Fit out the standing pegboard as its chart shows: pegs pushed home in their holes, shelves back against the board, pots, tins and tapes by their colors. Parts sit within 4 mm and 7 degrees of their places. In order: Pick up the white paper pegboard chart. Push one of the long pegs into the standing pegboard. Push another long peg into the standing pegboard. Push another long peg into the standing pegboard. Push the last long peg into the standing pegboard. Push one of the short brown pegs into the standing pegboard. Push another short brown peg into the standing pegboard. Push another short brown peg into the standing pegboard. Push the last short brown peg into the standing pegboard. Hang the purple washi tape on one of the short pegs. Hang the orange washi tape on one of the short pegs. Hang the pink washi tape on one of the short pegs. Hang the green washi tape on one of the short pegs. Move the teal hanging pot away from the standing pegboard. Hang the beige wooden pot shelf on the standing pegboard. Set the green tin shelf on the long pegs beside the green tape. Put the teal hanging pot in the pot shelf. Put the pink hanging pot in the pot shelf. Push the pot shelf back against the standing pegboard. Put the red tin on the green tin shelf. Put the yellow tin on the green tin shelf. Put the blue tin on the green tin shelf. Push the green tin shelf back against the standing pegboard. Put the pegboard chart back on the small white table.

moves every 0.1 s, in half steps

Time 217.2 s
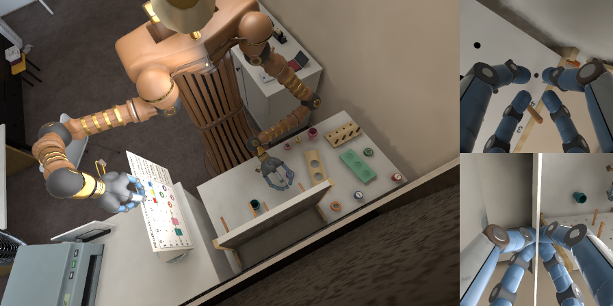C564 R382696302519598510593485467002t500489678i512500678m500512678r489500678e299669360 L526816342555546430491586550028t500524679i524500679m500476679r476500679e569787456

L591518558518482529500e534482581
L590516560518484529500e532478582
L589514562518484529500e527476582
L589510562518484529500e524472579
L589508564520484530500
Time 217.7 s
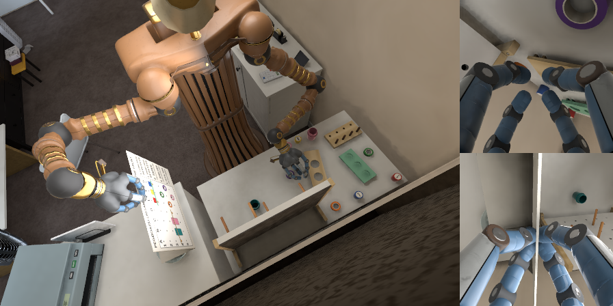C564 R382696302519598510593485467002t500489678i512500678m500512678r489500678e299669360 L551821359548570448461571559028t500524679i524500679m500476679r476500679e578780480

L590506566520484530500
L586502569520484530500
L586500571521484528500e515466560
L586498571521484528500e516464552
L586494571521486528500e514464545
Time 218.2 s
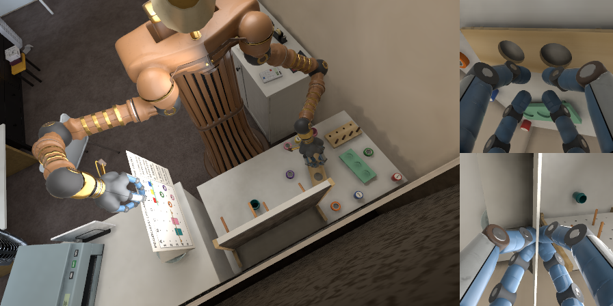C564 R382696302519598510593485467002t500489678i512500678m500512678r489500678e299670360 L574823378532589469436545563028t500524679i524500679m500476679r476500679e581771499

L585492573521486528500e515466538
L582488574521486528500e516464530
L581484576523486529500e519462523
L580480575524486527500e520460515
L578480575524486527500e522460509
